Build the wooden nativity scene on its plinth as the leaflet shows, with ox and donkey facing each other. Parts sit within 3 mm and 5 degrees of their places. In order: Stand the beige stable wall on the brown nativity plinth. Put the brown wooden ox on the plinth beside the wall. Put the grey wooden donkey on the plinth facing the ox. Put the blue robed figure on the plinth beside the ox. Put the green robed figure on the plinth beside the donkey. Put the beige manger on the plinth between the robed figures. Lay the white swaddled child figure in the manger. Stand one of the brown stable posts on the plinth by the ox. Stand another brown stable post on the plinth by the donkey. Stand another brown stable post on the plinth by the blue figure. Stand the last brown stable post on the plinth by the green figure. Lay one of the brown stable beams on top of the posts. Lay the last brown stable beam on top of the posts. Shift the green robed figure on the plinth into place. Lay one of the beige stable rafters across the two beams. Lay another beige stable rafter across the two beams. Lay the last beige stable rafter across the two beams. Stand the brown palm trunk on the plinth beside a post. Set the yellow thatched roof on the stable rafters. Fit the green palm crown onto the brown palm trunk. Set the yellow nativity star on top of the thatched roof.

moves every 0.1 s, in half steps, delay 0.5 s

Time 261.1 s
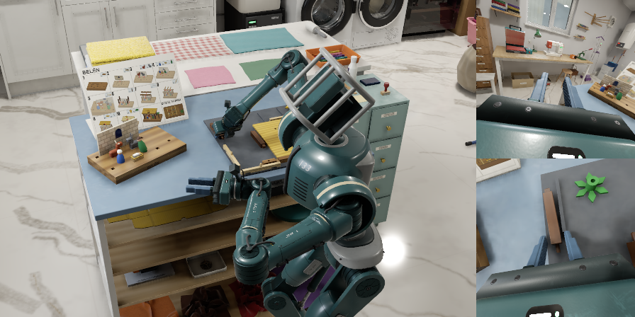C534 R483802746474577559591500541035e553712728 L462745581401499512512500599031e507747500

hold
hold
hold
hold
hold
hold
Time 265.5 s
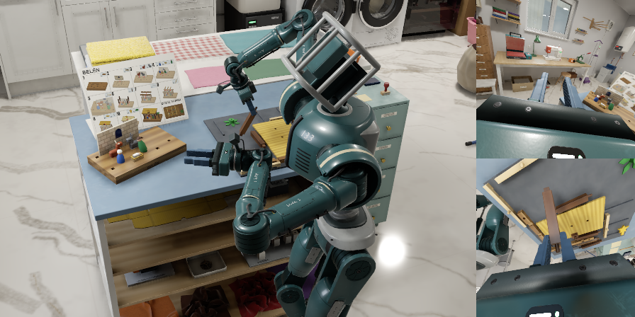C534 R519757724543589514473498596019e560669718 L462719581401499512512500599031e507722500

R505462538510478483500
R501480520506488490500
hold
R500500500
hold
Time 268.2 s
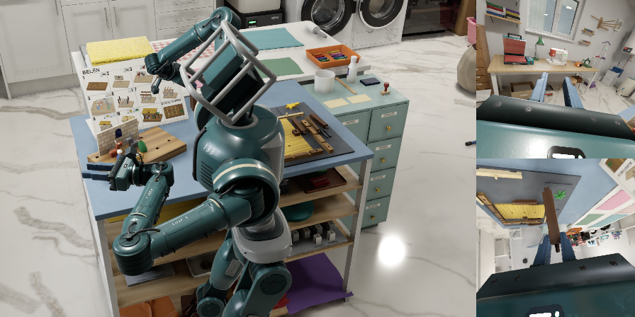C534 R451736728556564553432500573019e481660692 L387719563401500512512500599031e430722481

hold
B501500500
B503500501
B504501501
B505501500
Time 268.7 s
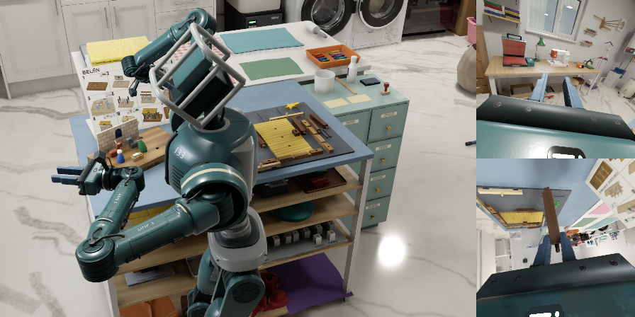C534 R437736724556564553432500573019e470660689 L373719559401500512512500599031e419722478

B506501499
B507500500
B508500500
B508501500
B508501500
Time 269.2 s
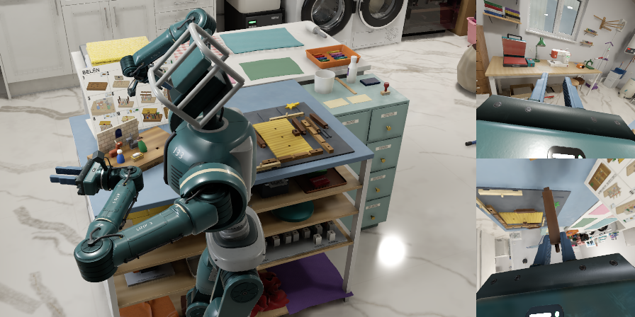C534 R436736724556564553432500573019e469660689 L372719559401500512512500599031e418722478

B509501500
B510501500
B510501500
B510501500
B510501500
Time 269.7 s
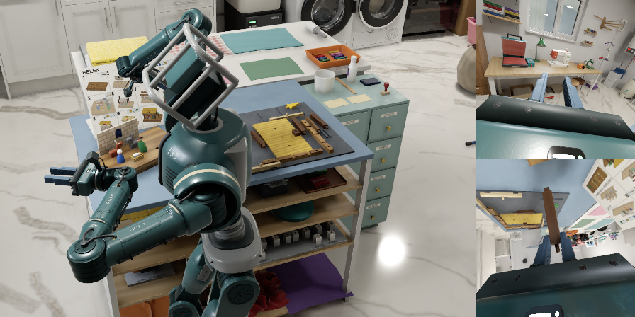C534 R432736723556564553432500573019e464660687 L368719558401500512512500599031e413722477

B511501500
B511501500
B510501500
B510501500
B510501500
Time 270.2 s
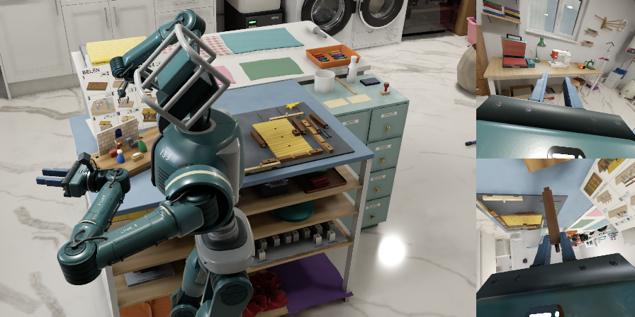C534 R427736722556564553432500573019e460660686 L363719557401499512512500599031e409722476

B510501500
B509501500
B508501500
B507501500
B507501500
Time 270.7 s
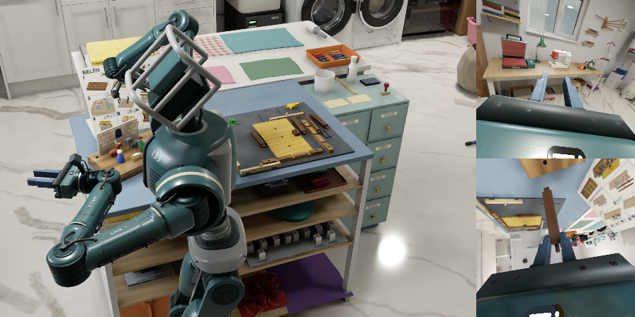C534 R421735720556564553432500573019e453660685 L357719555401499512512500599031e402722474

B506500500
B505500500
B504500500
B504501500
hold
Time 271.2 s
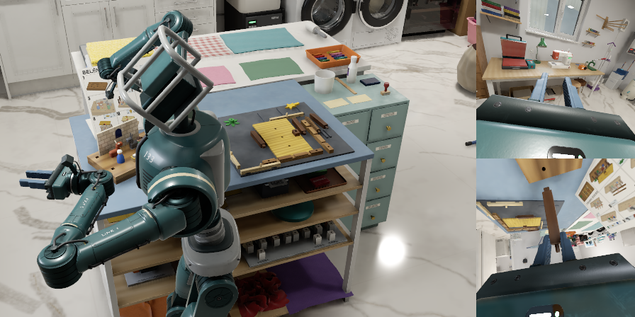C534 R417736719556564553432500573019e450660684 L353719554401499512512500599031e399722473

hold
B501500500
hold
hold
hold
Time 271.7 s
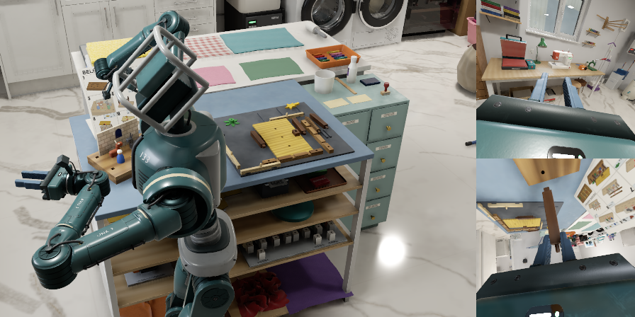C534 R414736718556564553432500573019e447660683 L350719554401499512512500599031e396722473

B501500500
B502500500
B503500500
B503500500
B503500500
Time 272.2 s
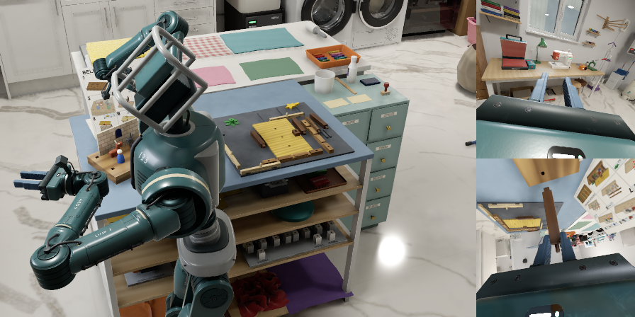C534 R414736718556564553432500573019e446660683 L350719553401500512512500599031e395722473

B503500500
B503501500
B503501500
B504500500
B504500500
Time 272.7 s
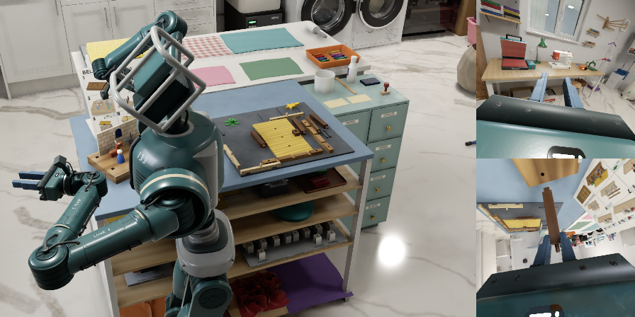C534 R413736718556564553432500573019e445660683 L349719553401499512512500599031e394722472

B504500500
B505501500
B505501500
B505500500
B505500501
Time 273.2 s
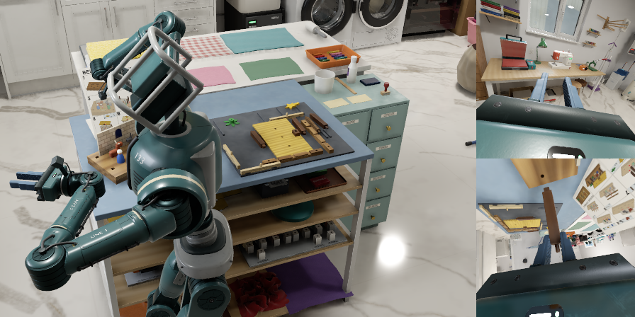C534 R411735718556564553432500573019e444660682 L347719553401499512512500599031e393722472

B505501500
B505501500
B505500500
B505500500
B505501500
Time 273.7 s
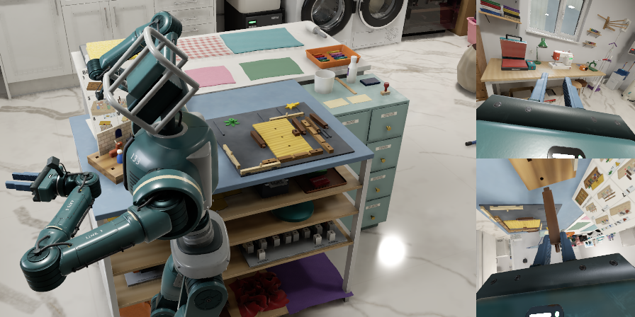C534 R408735717556564553432500573019e440660682 L344719552401499512512500599031e390722471

B506501500
B506500500
B505500500
B505501500
B505501500
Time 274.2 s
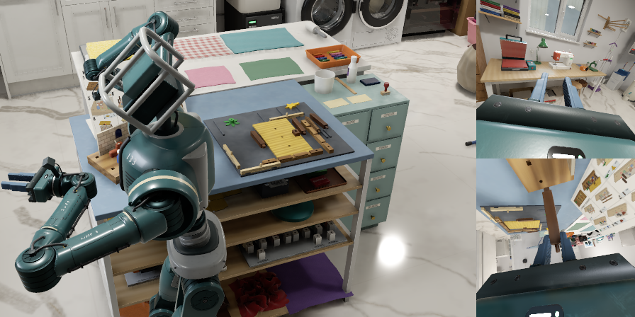C534 R406736717556564553432500573019e438660681 L342719552401499512512500599031e387722471

B505500500
B505500500
B505501500
B504501500
B504500500
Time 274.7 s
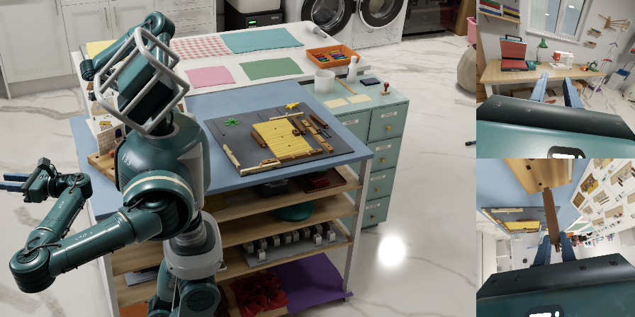C534 R403736716556564553432500573019e435660680 L339719551401499512512500599031e384722470

B504500500
B504500500
B504501500
B503501500
B503500500
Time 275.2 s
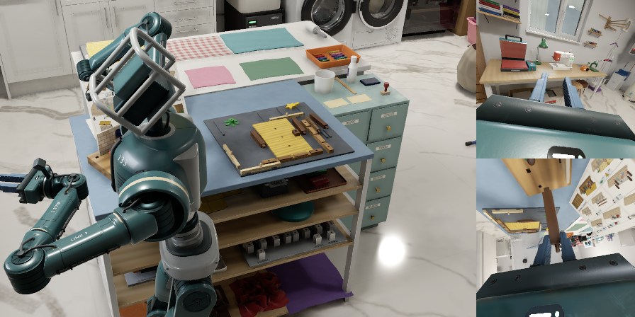C534 R400736715556564553432500573019e433660680 L336719550401499512512500599031e382722469

hold
B502500500
B502501500
hold
B501500500
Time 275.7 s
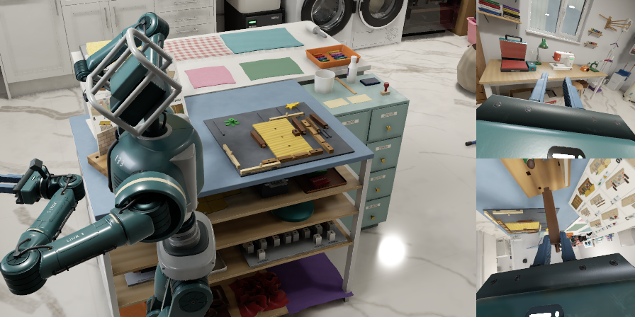C534 R398735714556564553432500573019e430660679 L334719549401499512512500599031e380722469

hold
hold
B501500500
B502500500
B503500500
